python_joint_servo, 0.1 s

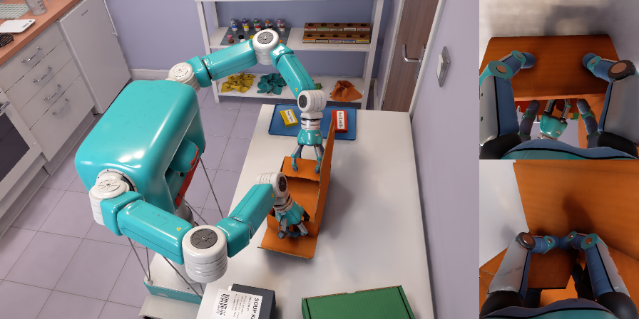R joints 89 43 -86 103 68 -74 -52, 517 -119 11, 39 -2 -92, -66 70 -29, 1, tips 0 -9 120, 7 0 118, 0 6 118, -7 0 119. L joints 94 54 -89 92 -60 52 89, 510 101 68, 3 -51 -86, 75 58 -31, 79, tips 0 45 123, 46 0 123, 0 -48 123, -45 0 123. Torso joints 381. Base. Camera 592 -751 973, -25 66 -71, 96 24 -11
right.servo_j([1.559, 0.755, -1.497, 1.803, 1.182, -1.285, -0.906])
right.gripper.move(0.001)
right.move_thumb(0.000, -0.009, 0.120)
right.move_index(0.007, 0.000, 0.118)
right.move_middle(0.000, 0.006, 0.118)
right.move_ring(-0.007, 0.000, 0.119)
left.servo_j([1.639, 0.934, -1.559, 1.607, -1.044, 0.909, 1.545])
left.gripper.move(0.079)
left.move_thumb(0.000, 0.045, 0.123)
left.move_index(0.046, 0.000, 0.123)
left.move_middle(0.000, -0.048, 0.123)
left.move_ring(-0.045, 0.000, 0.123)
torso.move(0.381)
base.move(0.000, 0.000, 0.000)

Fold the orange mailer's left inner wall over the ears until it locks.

right.servo_j([1.535, 0.745, -1.523, 1.810, 1.125, -1.266, -0.876])
right.gripper.move(0.000)
right.move_thumb(0.000, 0.015, 0.101)
right.move_index(-0.022, 0.000, 0.091)
right.move_middle(0.000, -0.025, 0.089)
right.move_ring(0.023, 0.000, 0.091)
left.servo_j([1.717, 0.853, -1.634, 1.570, -1.116, 0.967, 1.646])
left.gripper.move(0.041)
left.move_thumb(0.000, 0.030, 0.120)
left.move_index(0.023, 0.000, 0.118)
left.move_middle(0.000, -0.021, 0.118)
left.move_ring(-0.024, 0.000, 0.119)
